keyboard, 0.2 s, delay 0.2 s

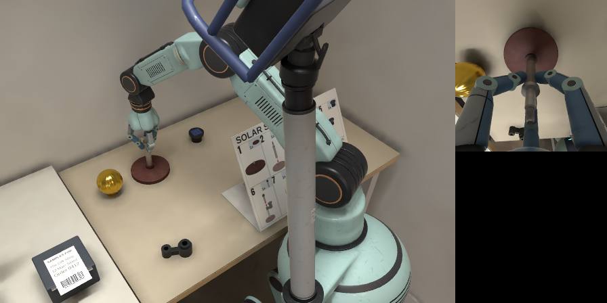R -243 906 1036, 0 100 0, 100 0 -2, 13, tips 0 -15 146, 12 7 146, -12 7 146. Base. Camera 1020, 1 67 74, 100 -2 0

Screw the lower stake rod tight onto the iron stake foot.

> a1 q10 z5 thumb 0 -6 1 index 7 3 2 middle -6 4 2
